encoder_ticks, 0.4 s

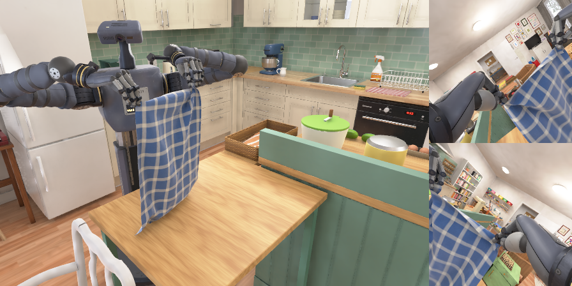R joints 116 57 -94 100 115 -30 -5, 595 -134 468, 39 48 -79, 54 57 62, 0, tips 15 51 123, 25 46 124, 2 52 127, -12 47 122, -27 49 109. L joints 110 41 -70 135 47 -101 84, 479 103 468, 62 -4 -79, -79 -1 -62, 0, tips 9 -51 121, 20 -41 122, 4 -56 128, -13 -47 121, -28 -49 109. Torso joints 750. Base. Camera 1395 -363 679, -78 48 -40, 53 85 -2
3366,2701,975,3189,3351,1710,1987,0,15,51,123,25,46,124,2,52,127,-12,47,122,-27,49,109,3298,2509,1250,3582,2588,897,3001,0,9,-51,121,20,-41,122,4,-56,128,-13,-47,121,-28,-49,109,750,0,0,2048

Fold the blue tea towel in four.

3302,2639,984,3123,3347,1749,1950,0,18,73,112,19,35,119,5,42,121,-12,48,122,-28,50,109,3237,2565,1213,3562,2503,988,2971,0,18,-72,111,19,-33,117,5,-42,121,-13,-47,122,-28,-50,109,750,0,0,2048
